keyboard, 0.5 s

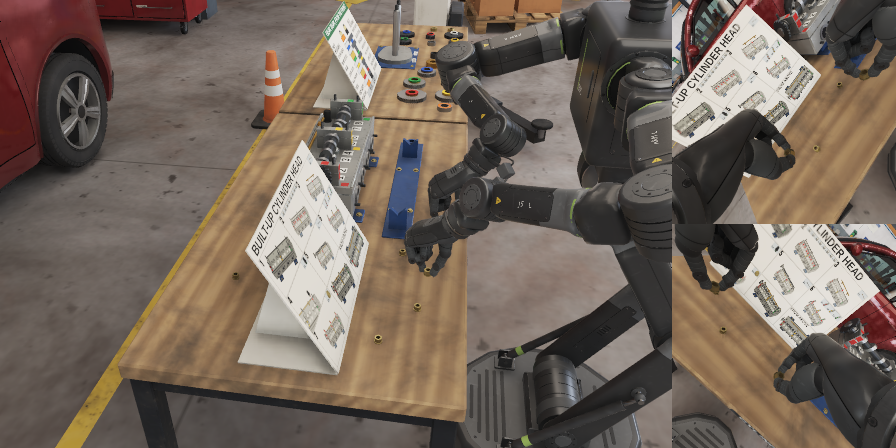R 224 738 1127, 0 100 0, -100 0 -5, 0, tips 15 36 124, 16 58 125, 7 44 64, -10 41 57, -22 41 51. L 165 727 954, 0 100 0, 82 0 -58, 2, tips 16 -34 124, 16 -57 126, 7 -45 63, -10 -42 56, -22 -42 51. Base. Camera 860, -1 55 84, 100 1 0

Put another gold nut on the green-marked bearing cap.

R> r9 x1 middle 0 1 0 ring 0 1 -1 little 0 1 -1 L> x2
